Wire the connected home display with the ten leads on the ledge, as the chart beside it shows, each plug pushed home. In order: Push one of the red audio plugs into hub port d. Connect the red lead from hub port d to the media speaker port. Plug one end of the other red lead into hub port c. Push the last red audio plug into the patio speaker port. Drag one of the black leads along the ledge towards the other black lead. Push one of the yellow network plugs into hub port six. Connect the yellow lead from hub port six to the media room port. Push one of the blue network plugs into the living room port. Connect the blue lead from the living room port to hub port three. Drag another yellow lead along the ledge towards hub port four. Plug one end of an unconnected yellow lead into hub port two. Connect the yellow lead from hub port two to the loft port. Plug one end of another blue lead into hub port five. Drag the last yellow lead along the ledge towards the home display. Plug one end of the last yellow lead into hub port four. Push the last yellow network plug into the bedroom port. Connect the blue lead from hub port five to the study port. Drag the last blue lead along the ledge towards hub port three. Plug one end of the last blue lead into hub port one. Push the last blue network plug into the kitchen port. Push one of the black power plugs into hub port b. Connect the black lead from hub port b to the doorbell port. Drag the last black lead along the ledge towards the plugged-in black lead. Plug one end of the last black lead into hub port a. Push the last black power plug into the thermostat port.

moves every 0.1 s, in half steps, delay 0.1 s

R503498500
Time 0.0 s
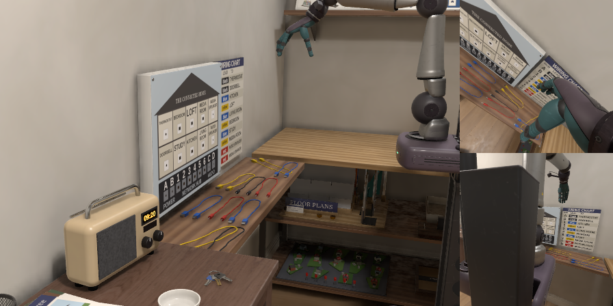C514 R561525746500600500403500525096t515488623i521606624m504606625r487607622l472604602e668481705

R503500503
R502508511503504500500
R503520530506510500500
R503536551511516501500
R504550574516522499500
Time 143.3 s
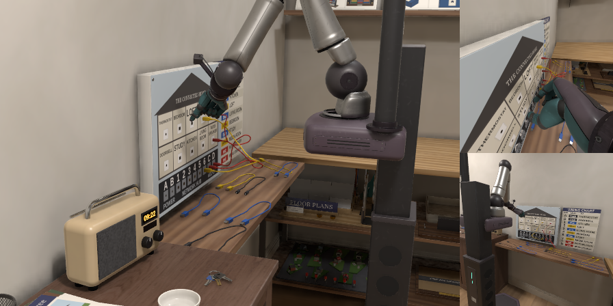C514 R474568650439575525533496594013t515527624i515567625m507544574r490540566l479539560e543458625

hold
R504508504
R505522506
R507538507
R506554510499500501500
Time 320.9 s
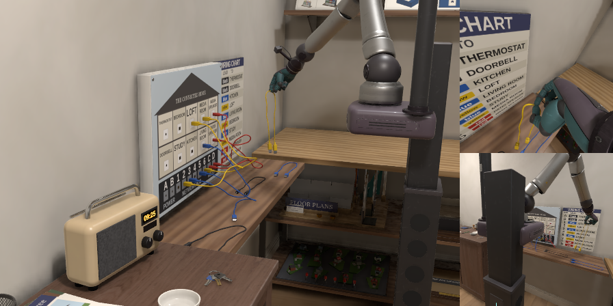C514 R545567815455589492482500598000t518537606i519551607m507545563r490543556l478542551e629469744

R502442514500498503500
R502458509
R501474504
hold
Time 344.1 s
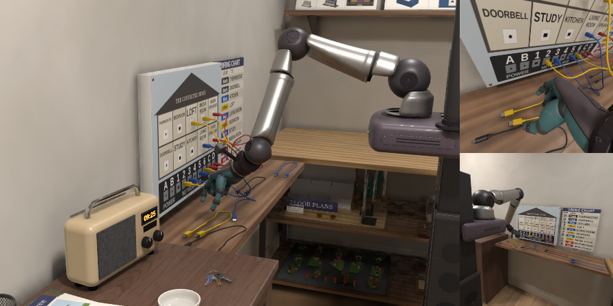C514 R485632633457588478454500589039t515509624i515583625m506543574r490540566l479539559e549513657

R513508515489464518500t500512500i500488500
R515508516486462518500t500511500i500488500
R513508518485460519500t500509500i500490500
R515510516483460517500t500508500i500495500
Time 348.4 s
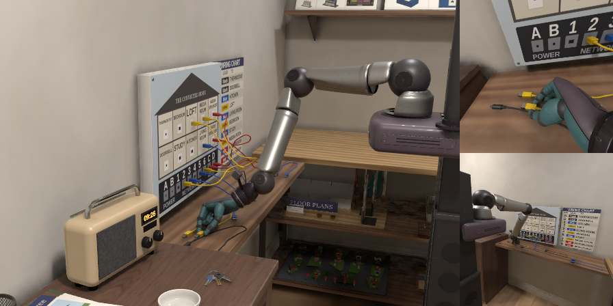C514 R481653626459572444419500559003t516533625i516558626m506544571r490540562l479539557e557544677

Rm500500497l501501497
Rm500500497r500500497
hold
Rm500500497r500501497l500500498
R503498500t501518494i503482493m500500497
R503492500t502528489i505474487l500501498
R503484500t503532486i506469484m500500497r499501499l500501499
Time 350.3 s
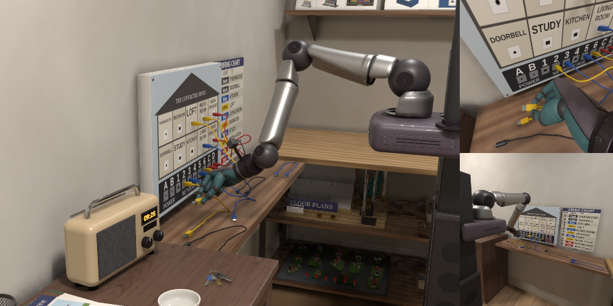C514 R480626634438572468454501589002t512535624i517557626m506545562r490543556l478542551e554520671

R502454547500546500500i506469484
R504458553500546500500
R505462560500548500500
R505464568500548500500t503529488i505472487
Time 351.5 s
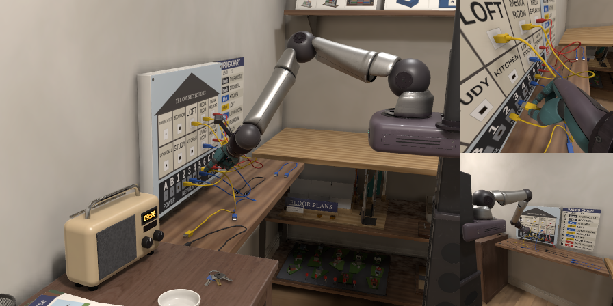C514 R485618678434572519527499596003t517533625i516558626m506545562r489543555l478542551e559519678

R502556565503514500500
R486546550503510500500
R475528535
R473514524501502499500
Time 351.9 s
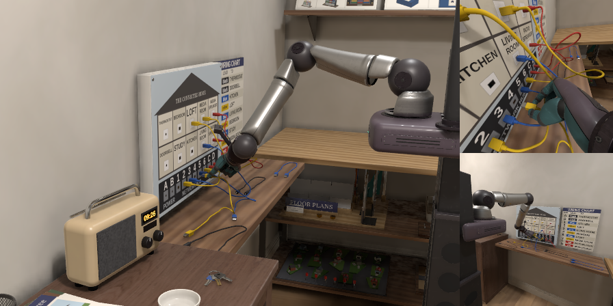C514 R485627689435572526535498594003t517533625i516558626m506545562r489543555l478542551e558526679

R481504512e496520498
hold
hold
hold
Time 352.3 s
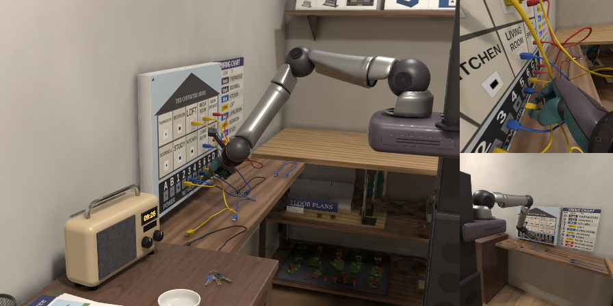C514 R481628691436572526536497593003t517533625i516558626m506545562r489543555l478542551e558528679

hold
hold
hold
hold
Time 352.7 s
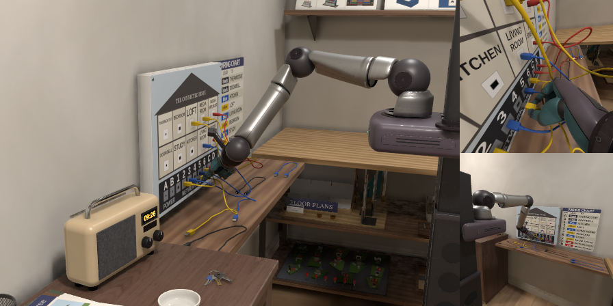C514 R481628691436572526535497593003t517533625i516558626m506545562r489543555l478542551e558528679

hold
hold
hold
hold
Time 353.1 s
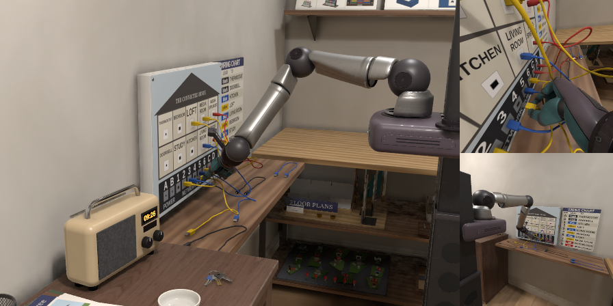C514 R481628691436572526535497593003t517533625i516558626m506545562r489543555l478542551e558528679

hold
hold
R496496501502498496500
R490494504505494493500t500514496i503486495m500500501
R488494505i502487496
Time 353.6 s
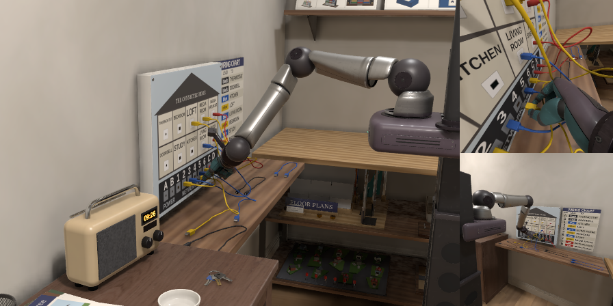C514 R481628691437573526535496594003t517533625i516558626m506545562r489543555l478542551e557528678

R491496505t499513496
R491496505t500512496i502488496
R493498504
R491498502t500512497i502488496
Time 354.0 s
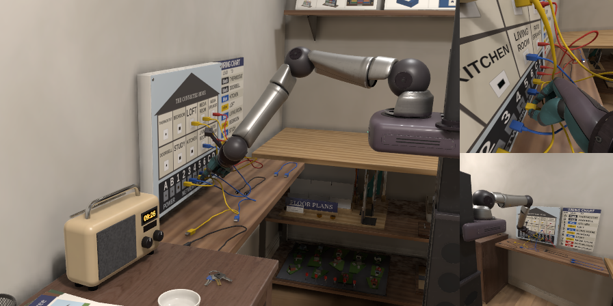C514 R479628692438574526533494594003t516533625i517558626m506545563r489543555l478542551e557528678

R491498502
hold
Rt501513496i502486495
Rt501515495i502484494
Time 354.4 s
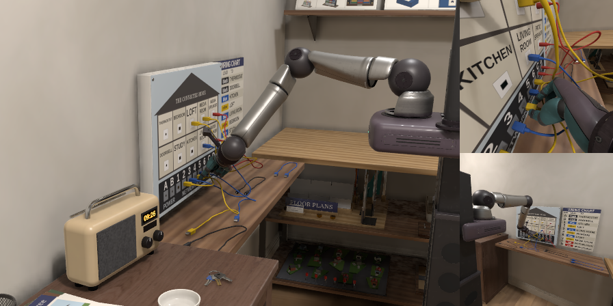C514 R478628693438574526533494594003t515533625i516558626m506545563r489543555l478542551e557529678

Rt501517495i503483494
Rt502519494i504481493
Rt502520493i504479492
Rt502521492i503478491
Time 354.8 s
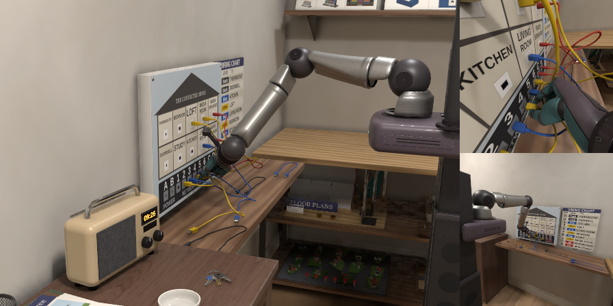C514 R478628693438574526533494594002t515535625i518559627m506545563r489543555l478542551e557529678

hold
hold
hold
hold
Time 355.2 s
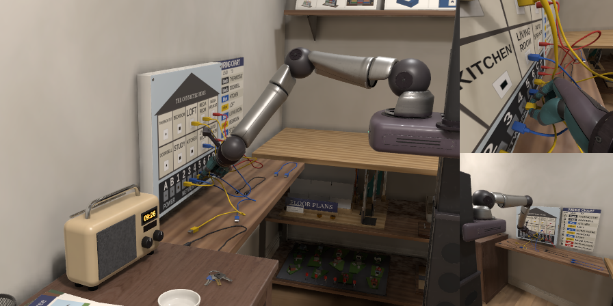C514 R478628693438574526533494594002t516535625i522559627m506545563r489543555l478542551e557529678

hold
hold
hold
hold
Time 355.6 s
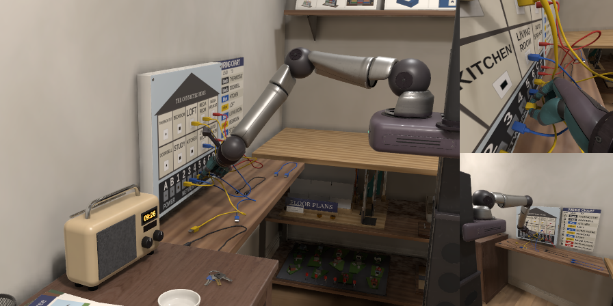C514 R478628693438574526533494594002t516535624i522559627m506545563r489543555l478542551e557529678

R493498501500498500500
R489498502
hold
hold
hold
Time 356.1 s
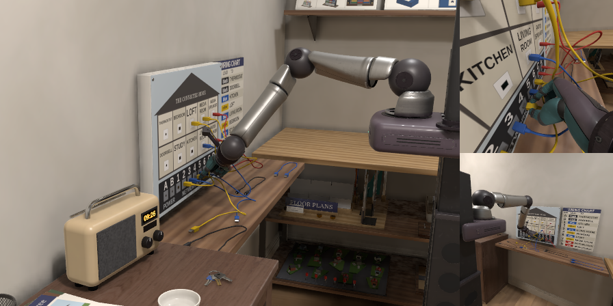C514 R478628693438574526533495594002t515536624i522559627m506545563r489543555l478542551e557529678

hold
R493500498501508501500t503523491i499474488
R490500495500516500500t504530487i500467484r500500501
R488500495500516500500t505531486i502466482
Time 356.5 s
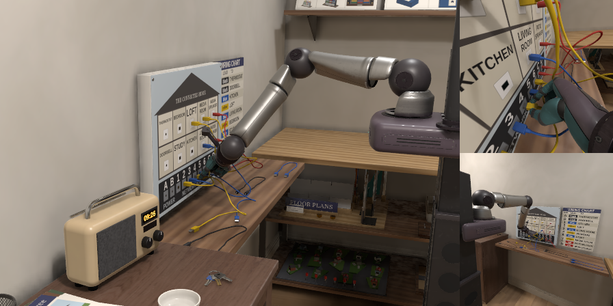C514 R477628693439574527535495593001t513536624i518559627m506545563r489543555l478542551e556530676

R486500496500510500500
R483500499
R480500499r500500499
R480502499
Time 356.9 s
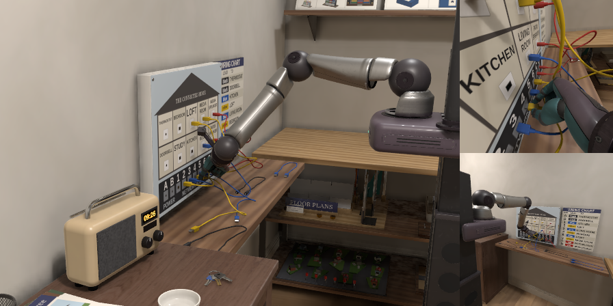C514 R476628693441574531541495591000t510538623i516560627m506545563r490543556l478542551e555532675

R477500499
R477502499
hold
hold
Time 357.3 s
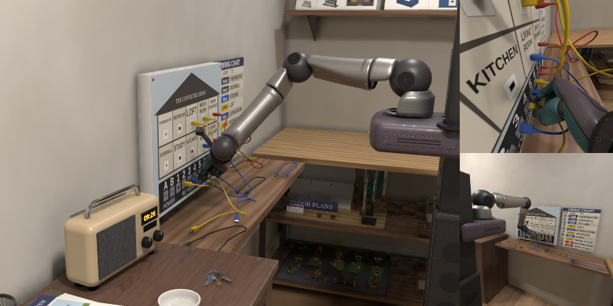C514 R475628693441574532542494591000t508539623i516561627m506545563r490543556l478542551e554533674

hold
R489500497501504501500
R493498495501508501500
R495498494
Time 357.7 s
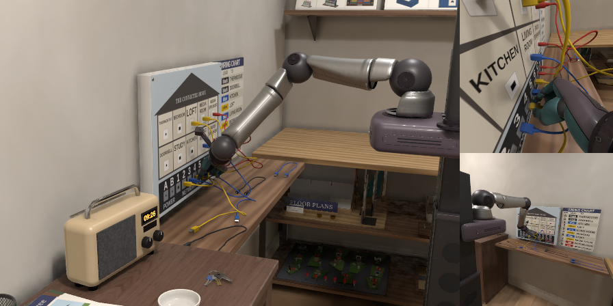C514 R475628693442574533544494590000t508540622i516562627m506545563r490543556l478542551e554533673

R496498496
R493498498
R490498498
R486498499
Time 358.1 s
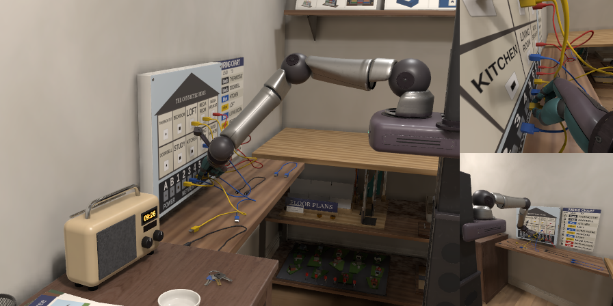C514 R475628693443574535546494589000t509540622i516562627m506545563r490543556l478542551e553533673

R484498501
R482498500
R480500502
hold
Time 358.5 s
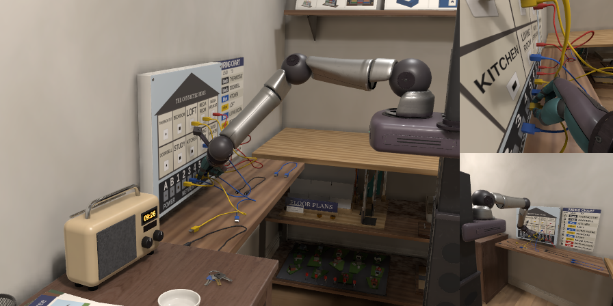C514 R475628693443574535546494589000t508540622i516562627m506545563r490543556l478542551e553534672

hold
hold
hold
hold
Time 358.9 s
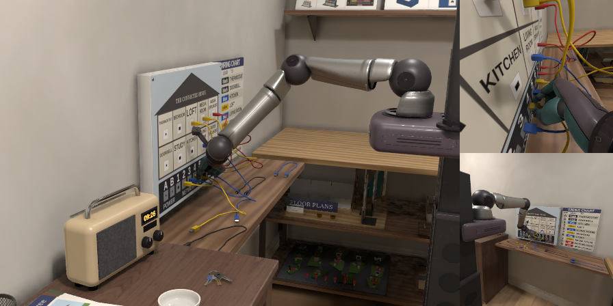C514 R474628693443574535546494589000t508540622i516561627m506545563r490543556l478542551e553534672

R497498500
R503498497t510526488
R504498499t508518493i504472488m500500502r500499502l500499501
Rt507502499i501490496m500499503r500498506l501498505
R501496499t506490501i499503498m500499509r501497507l501498506
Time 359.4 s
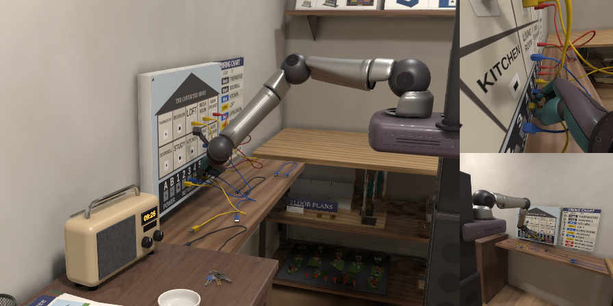C514 R474628693442574534545494589000t510538623i517561627m506545565r490541558l478541552e553533673

Rt505489501i498506498m500498508r500499507l501498507
Rt504489501i498506499m500500506
Rt501495501r500500502
Rt500499500i500501500m500500502r500500502l500500501
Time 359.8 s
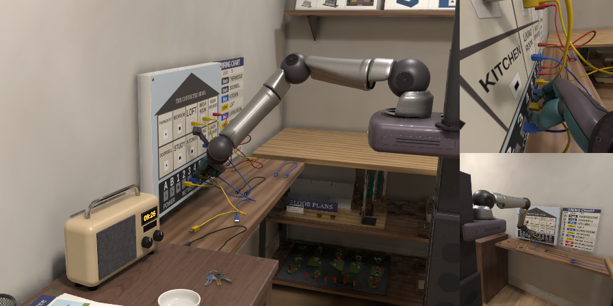C514 R474627693442574534545494589015t516526624i515567625m506544573r490540565l479539559e553533673

Rt499501500
Ri500499500
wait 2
R509490495
R516482491
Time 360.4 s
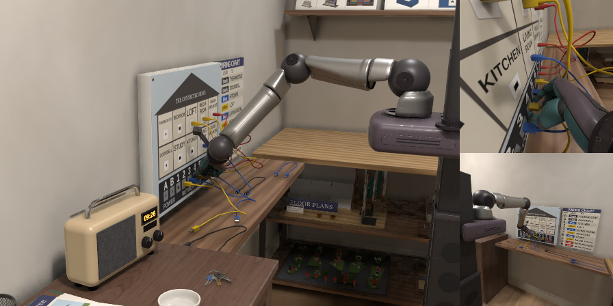C514 R474627692442574534545494589013t515527624i515567625m506543574r490540566l479539559e553533673

R525468483499498501500
R533460474499496501500
R535450455497488503500
R536448436496482504500
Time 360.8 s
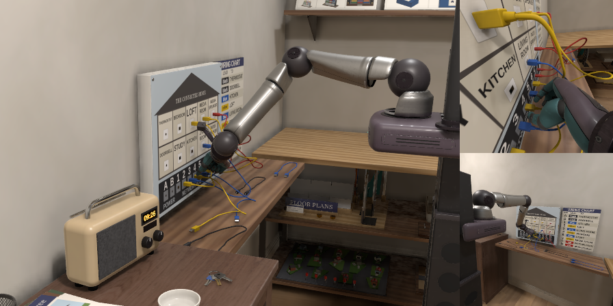C514 R479621688441574532543495590013t515527624i515567625m506543574r490540566l479539559e555525675

R531450414494470505500
R526460399494462505500e513450502
R517474396496456504500e507462496
R511490402496454504500e503478495
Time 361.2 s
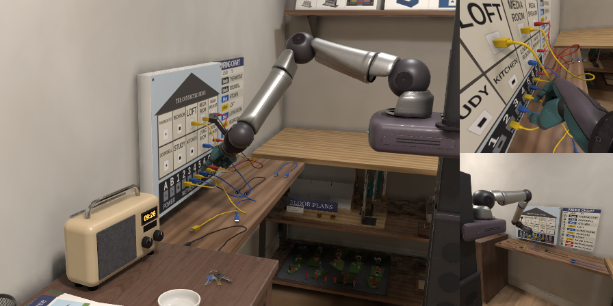C514 R482614672434573518524499597013t515527624i515566625m506543574r490540566l479539559e558516675

R506502414497454503500e502486496
R506510425499454501500
R504516435499454501500
R503520444499452501500
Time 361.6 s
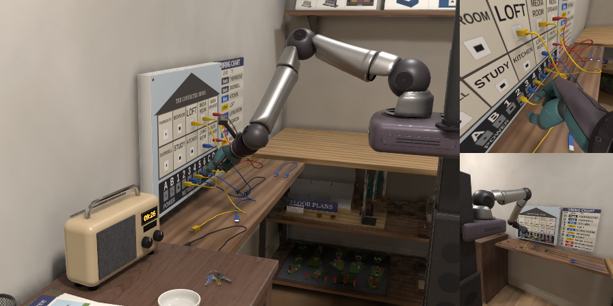C514 R482616656431572496495500600013t515527624i515566625m506543574r490540566l479539559e558514674

R503524452499452501500
R502526458500452500500
R502528463500452500500
R500530467500452500500
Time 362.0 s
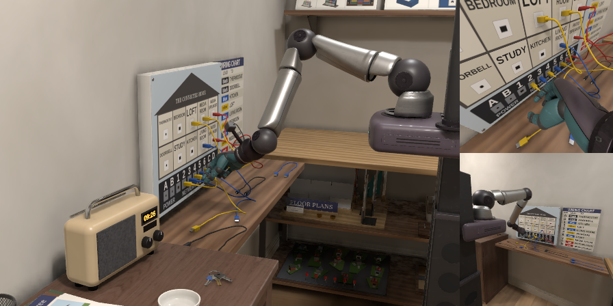C514 R482620649434572479471500596013t515527624i515566625m506543574r490540566l479539559e558515676

R499534474500454500500
R498536480500454500500
R497538484500454500500
R495540488499452501500
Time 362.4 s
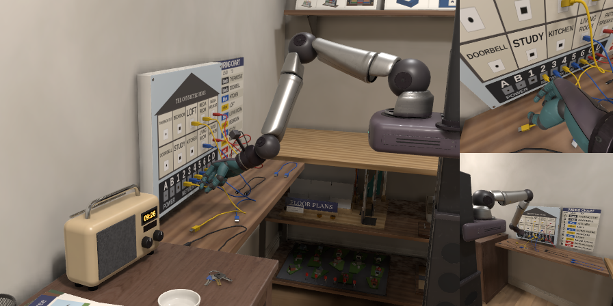C514 R482626644442572463446500584013t515527624i515566625m506543574r490540566l479539559e560518680

R493544493499452501500
R492546497499454501500
R493546501500456500500
R493544504500460500500i500501500
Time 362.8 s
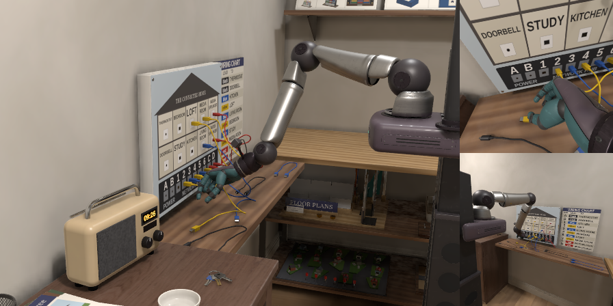C514 R480635642455572447423500564013t515527624i515566625m506543574r490540566l479539559e564527686

R491538505500466500500
R493532507500474500500
R493524507500480500500
R495518507499486501500
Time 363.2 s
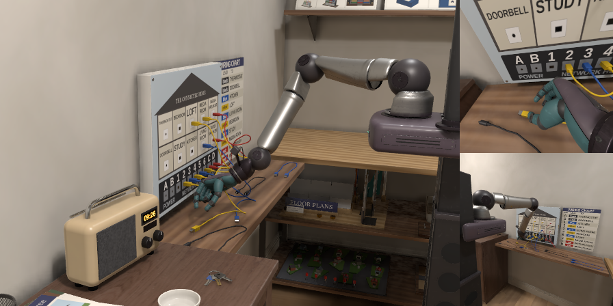C514 R479640643464572441415500553014t515527624i515567625m506543574r490540566l479539559e568536692

hold
R500504503
R500500500500498500500
R501498499
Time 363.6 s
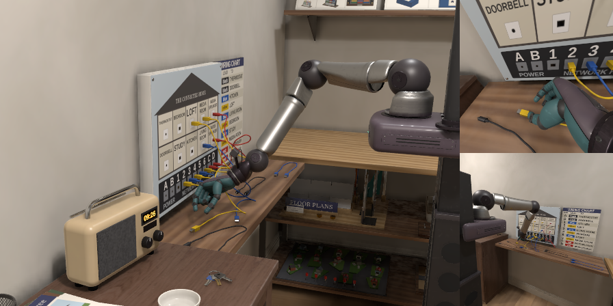C514 R479641643466572439413500549014t515527624i515567625m506543574r490540566l479539559e571540694

hold
hold
R498506489501502501500
R492516475
R488532465501504501500
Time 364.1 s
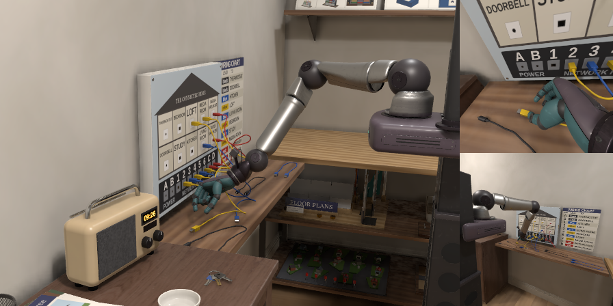C514 R479642643466572439413500549014t515527624i515567625m506543574r490540566l479539559e569540692

R488544465
R492546473
R494538484
R499528493
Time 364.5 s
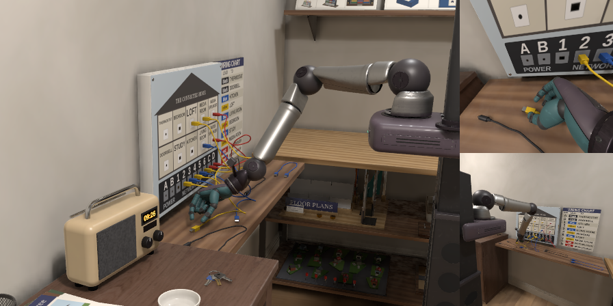C514 R476649637465572440414500551014t515527624i515567625m506543574r490540566l479539559e565546688

R502520496
R501512499
R501508499
hold
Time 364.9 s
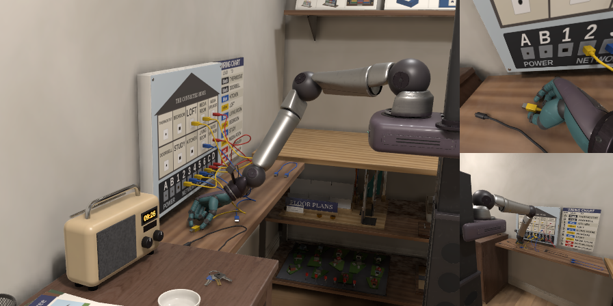C514 R476652637464572440414500551014t515527624i515567625m506543574r490540566l479539559e565549687

hold
hold
Rt500505500i500496500
hold
Ri500496500
